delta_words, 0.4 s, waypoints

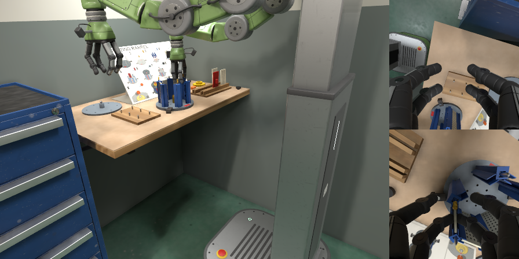R -85 265 1242, 1 100 -1, -16 -1 -99, 48, tips 18 -32 147, 18 32 147, -18 9 146, -18 -6 146. L -302 143 859, 1 100 0, -91 1 42, 38, tips 18 27 146, 18 -27 146, -18 -26 146, -18 27 147. Base. Camera 1179, -2 40 92, 100 4 0

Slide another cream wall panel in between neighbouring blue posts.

R up 3 tipaway 0 open 1t500500500i500501500m500501500r500499500 L right 0 open 1t500500500i500500500m500500500r500500500 B500500500
